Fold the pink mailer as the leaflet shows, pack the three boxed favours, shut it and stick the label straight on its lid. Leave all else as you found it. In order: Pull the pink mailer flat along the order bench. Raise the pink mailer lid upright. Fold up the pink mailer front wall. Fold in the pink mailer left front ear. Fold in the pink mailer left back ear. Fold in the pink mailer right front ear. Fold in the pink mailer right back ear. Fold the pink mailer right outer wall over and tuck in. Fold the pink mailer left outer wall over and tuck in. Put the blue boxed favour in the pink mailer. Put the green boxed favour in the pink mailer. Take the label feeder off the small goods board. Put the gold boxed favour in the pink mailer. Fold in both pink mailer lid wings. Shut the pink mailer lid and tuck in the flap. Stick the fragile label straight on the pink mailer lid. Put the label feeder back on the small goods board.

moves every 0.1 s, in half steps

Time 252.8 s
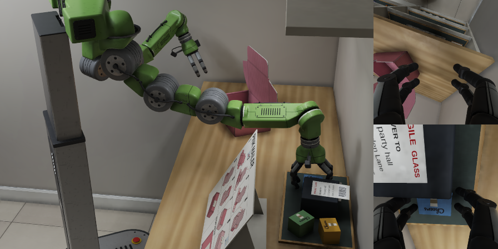C529 R599756612512599497405512527078t518453646i518547647m482548646r482452646e516692632 L511736807541588477496527596070t518543647i518457647m482457647r482543647e435706769

Rm500495500r500505500
Rt500505500i500495500m500495500r500505500
Rt500505500i500495500m500495500r500505500
Ri500495500m500495500r500505500
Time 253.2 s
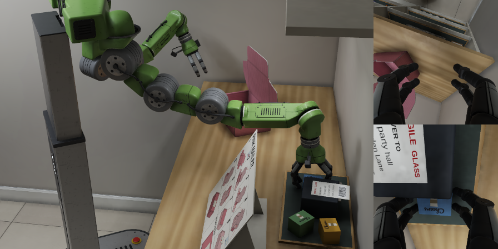C529 R599756612512599497405512527065t518460646i518541647m482541646r482459646e516692632 L511736807541588477496527596070t518543647i518457647m482457647r482543647e435706769

Rt500505500i500495500m500495500r500505500
Rt500505500i500495500m500495500r500505500
Rt500499500i500499500m500499500r500505500
Rt500502500i500496500m500496500r500503500
Rt500506499i500490499m500490499r500509499
Rt500511498i500484497m500484497r500514497
